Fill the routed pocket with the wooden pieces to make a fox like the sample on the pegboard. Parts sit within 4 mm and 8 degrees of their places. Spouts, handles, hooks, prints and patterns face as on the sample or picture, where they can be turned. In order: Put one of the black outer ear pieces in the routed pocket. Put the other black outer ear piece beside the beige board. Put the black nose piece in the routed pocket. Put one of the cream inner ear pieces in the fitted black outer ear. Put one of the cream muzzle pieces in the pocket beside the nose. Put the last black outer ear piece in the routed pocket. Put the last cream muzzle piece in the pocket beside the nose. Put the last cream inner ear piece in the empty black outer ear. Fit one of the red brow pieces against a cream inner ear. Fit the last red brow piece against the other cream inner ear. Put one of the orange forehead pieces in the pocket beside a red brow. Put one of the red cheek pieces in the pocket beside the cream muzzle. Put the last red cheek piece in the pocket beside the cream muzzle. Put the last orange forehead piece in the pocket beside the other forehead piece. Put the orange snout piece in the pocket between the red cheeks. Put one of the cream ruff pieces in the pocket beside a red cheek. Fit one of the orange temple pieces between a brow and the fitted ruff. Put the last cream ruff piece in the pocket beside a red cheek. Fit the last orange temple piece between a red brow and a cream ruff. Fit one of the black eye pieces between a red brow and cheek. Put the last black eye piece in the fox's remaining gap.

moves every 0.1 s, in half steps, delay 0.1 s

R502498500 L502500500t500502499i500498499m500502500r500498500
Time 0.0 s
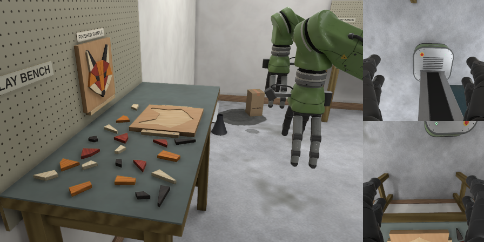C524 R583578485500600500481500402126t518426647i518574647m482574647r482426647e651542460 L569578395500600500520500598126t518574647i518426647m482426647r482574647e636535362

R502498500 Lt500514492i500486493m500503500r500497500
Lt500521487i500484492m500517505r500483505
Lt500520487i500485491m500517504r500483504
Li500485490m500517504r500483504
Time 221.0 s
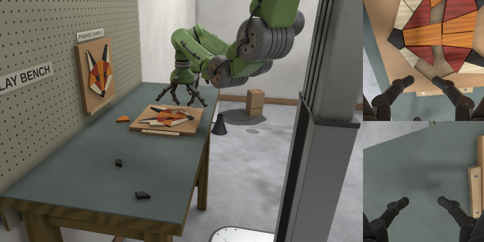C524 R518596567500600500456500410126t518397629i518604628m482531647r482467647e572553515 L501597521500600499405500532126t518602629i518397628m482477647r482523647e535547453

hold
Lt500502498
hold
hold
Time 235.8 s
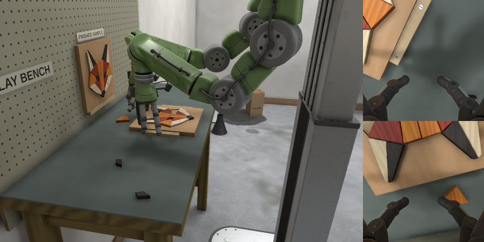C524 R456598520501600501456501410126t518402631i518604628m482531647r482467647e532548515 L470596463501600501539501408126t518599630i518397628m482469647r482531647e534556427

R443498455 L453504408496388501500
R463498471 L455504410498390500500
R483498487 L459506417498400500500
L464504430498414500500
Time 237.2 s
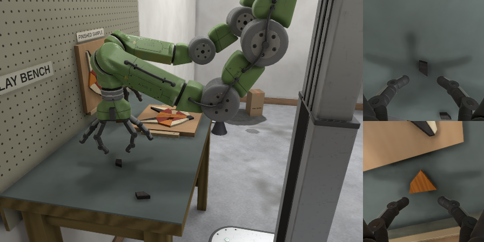C524 R442598509500600500457500410126t518402631i518604628m482531647r482467647e520540511 L453598432500600500599500513126t518598631i518397628m482469647r482531647e526558420

L503498503
hold
hold
hold
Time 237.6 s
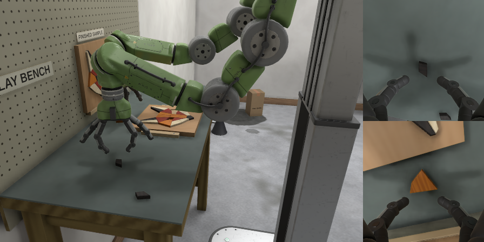C524 R442598509500600500456500410126t518402631i518604628m482531647r482467647e520540511 L453598433500600500599500513126t518598631i518397628m482469647r482531647e526558421

Rm500511500r500490500
hold
hold
hold
hold
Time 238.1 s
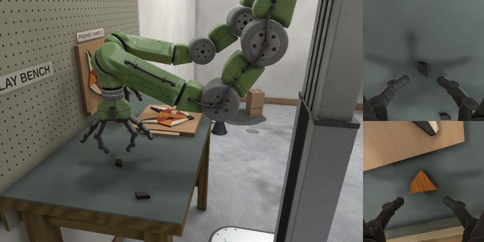C524 R442598509500600500456500410126t518402631i518604628m482541647r482458647e520540511 L453598432500600500599500513126t518598631i518397628m482469647r482531647e526558421

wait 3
Rt500499499
hold
hold
R502514500t500503503
R502532500t500503503
R502542502
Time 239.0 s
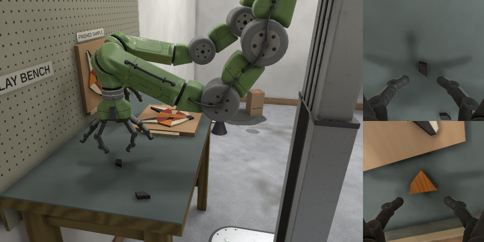C524 R442600509500600500456500410126t518402632i518604628m482542647r482458647e520540511 L453598432500600500599500513126t518598631i518397628m482469647r482531647e526558421

R502538502t500499500
R502528500t500499499
R504518499t500498499
Rt500498498
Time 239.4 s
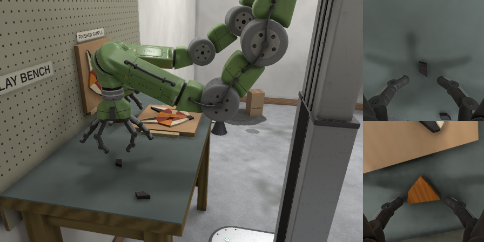C524 R442608509500600500456500410126t518402633i518604628m482542647r482458647e520541511 L453598433500600500599500513126t518598631i518397628m482469647r482531647e526558421

R502500502t500499499
Rt500498499
Rt500499500
Rt500499499m500493500r500507500
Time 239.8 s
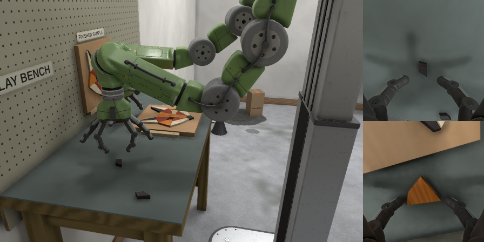C524 R442608509500600500456500410126t518400631i518604628m482542647r482458647e520542511 L453598432500600500599500513126t518598631i518397628m482469647r482531647e526558421

Rt500497497
Rm500493500r500507500
Rt500499499m500495500r500505500
Rm500494499r500507499
Rm500493499r500507499
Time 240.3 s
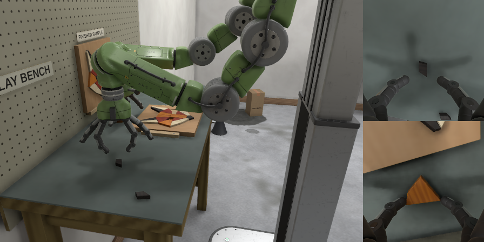C524 R442608509500600500456500410126t518397629i518604628m482536647r482463647e520542511 L453598432500600500599500513126t518598631i518397628m482469647r482531647e526558421

Rr500507499
Rm500493499r500507499
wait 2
R502486500
R504474501
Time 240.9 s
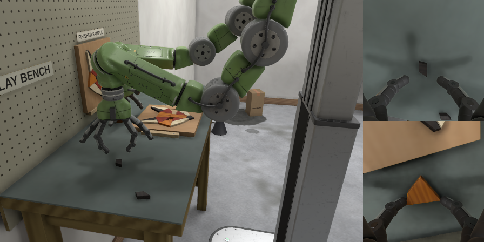C524 R442608509500600500456500410126t518398629i518604628m482536647r482464647e520542511 L453598432500600500599500513126t518598631i518397628m482469647r482531647e526558421

R509460502500492500500
R518454506500478500500
R529454512500450500500
R545464519500422500500
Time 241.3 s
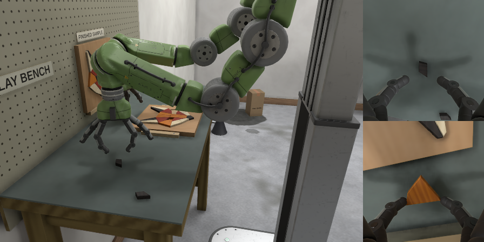C524 R444600510500600500466500406126t518398629i518604628m482536647r482464647e521542511 L453598432500600500599500513126t518598631i518397628m482469647r482531647e526558421

R557476524500402500500
R563486527502392500500
R566494528502390498500
R563496527502390498500
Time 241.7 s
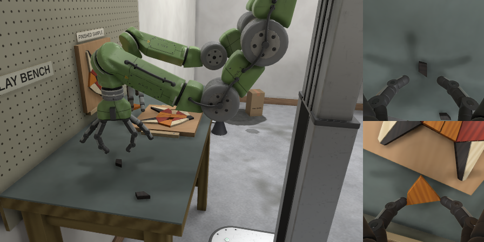C524 R456595515499600500535500406126t518398629i518604628m482536647r482464647e531546513 L453598433500600500599500513126t518598631i518397628m482469647r482531647e526558421

R563498525500392498500
R563500525500392500500
R563502525502392500500 L502498500
R561502525502392500500
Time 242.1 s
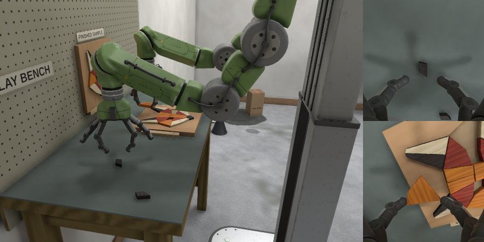C524 R468595520499600500590500457126t518398629i518604628m482536647r482464647e543548515 L453598433500600500599500513126t518598631i518397628m482469647r482531647e526557421

R561502525502392498500
R561502525500392498500
R563504525500392500500
R561506525500394500500
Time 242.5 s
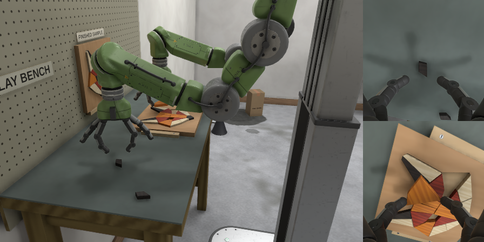C524 R481596525500600500595500531126t518398629i518604628m482536647r482464647e554548515 L453598432500600500599500513126t518598631i518397628m482469647r482531647e526557421

R556506522502402500500
R548504520502416500500
R536504514500438500500
R525502509500458498500
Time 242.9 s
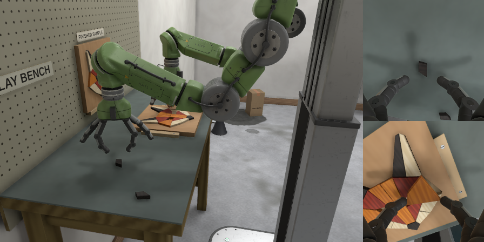C524 R491597530499600500557500582126t518398629i518604628m482536647r482464647e565547515 L453598433500600500599500513126t518598631i518397628m482469647r482531647e526557421

hold
R504500501502494500500
hold
R502500500500500500500
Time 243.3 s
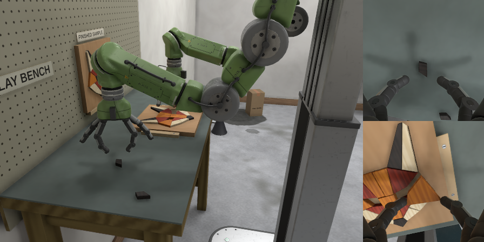C524 R493597531500600500545500589126t518398629i518604628m482536647r482464647e568546514 L453598433500600500599500513126t518598631i518397628m482469647r482531647e526557421

hold
Lt500497503
R502508498500498500500
R503516497
R503520497 Lt500500501
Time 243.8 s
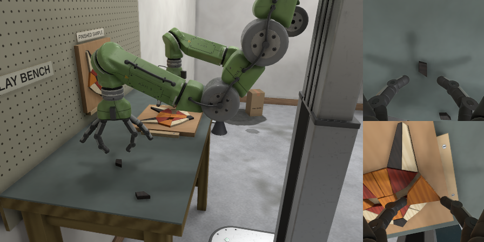C524 R493598531500600500545500590126t518398629i518604628m482536647r482464647e568546514 L453598433500600500599500513126t518596633i518397628m482469647r482531647e526557421

R502518500 Lt500501500
R502514500 Lt500502499
R503512497 Lt500504497
R503506493 Lt500504497
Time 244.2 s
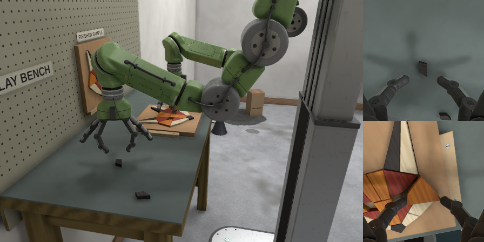C524 R493602530500600500544500590126t518398629i518604628m482536647r482464647e568547514 L453598433500600500599500513126t518597634i518397628m482469647r482531647e526557421

R502502491 Lt500504497
R503500493 Lt500503497
R503500495 L502502500t500503497
R502502498 L502514500t500502498
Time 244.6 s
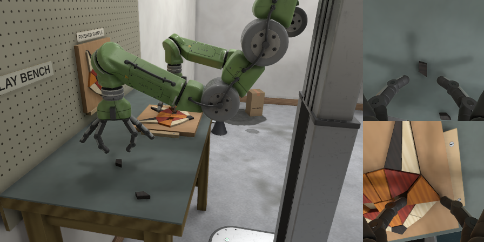C524 R493603529500600500544500590126t518398629i518604628m482536647r482464647e569548514 L453598433500600500599500513126t518601630i518397628m482469647r482531647e526557421

L502528500t500500499
R502502500 L502536500
R502502502 L502538500t500499501
L502528500t500498502
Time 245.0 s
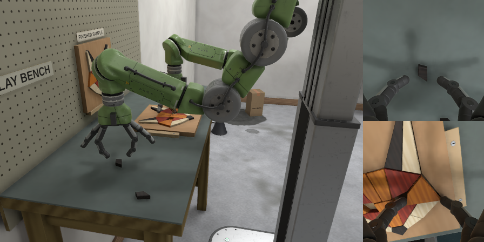C524 R493603529500600500544500590126t518398629i518604628m482536647r482464647e569548514 L453603432501600500599500513126t518602628i518397628m482469647r482531647e527558420

L502518500500500502500
Lt500499501
Lt500499501
L502498500
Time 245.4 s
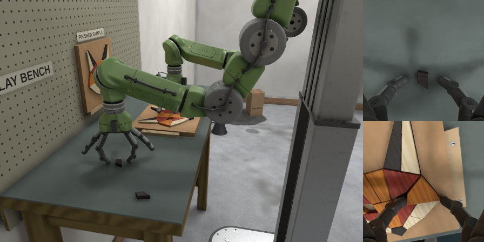C524 R493604529500600500544500590126t518398629i518604628m482536647r482464647e569548514 L453608432500600500599500513126t518601630i518397628m482469647r482531647e528559420

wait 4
L502500498
hold
hold
hold
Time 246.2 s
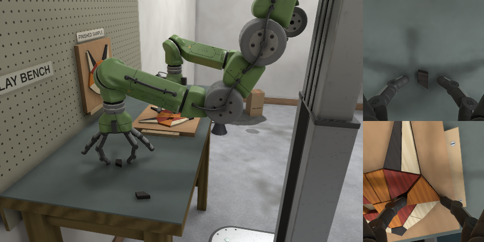C524 R493604529500600500544500590126t518398629i518604628m482536647r482464647e569548514 L453608432500600500599500513126t518600631i518397628m482469647r482531647e528559420

Rm500506500r500493500 L502498500
Rm500507500
Rm500507500r500493500
hold
Rm500501500r500500499
